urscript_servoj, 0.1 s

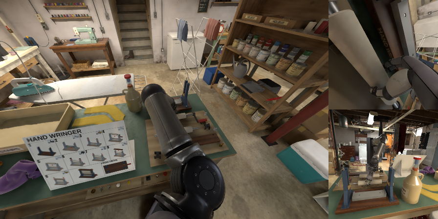R joints 107 28 -41 79 28 -16 -20, 338 -576 35, -50 -2 -87, 59 -74 -32, 38, tips 12 14 104, 20 64 105, 5 66 105, -8 34 50. Torso joints 829. Base. Head -56 46. Camera 96 -69 683, 39 -58 -72, -83 -56 0
servoj([1.8695, 0.4820, -0.7113, 1.3727, 0.4895, -0.2796, -0.3498])
rq_move(135)
set_thumb([0.012, 0.014, 0.104])
set_index([0.020, 0.064, 0.105])
set_middle([0.005, 0.066, 0.105])
set_ring([-0.008, 0.034, 0.050])
set_torso([0.829])
set_base([0.000, 0.000, 0.0000])
set_head([-0.9734, 0.7966])

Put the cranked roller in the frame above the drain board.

servoj([1.8809, 0.4779, -0.7191, 1.3800, 0.4881, -0.2845, -0.3502])
rq_move(180)
set_thumb([0.014, 0.040, 0.097])
set_index([0.019, 0.051, 0.102])
set_middle([0.004, 0.052, 0.101])
set_ring([-0.008, 0.034, 0.049])
set_base([0.000, 0.000, -0.0002])
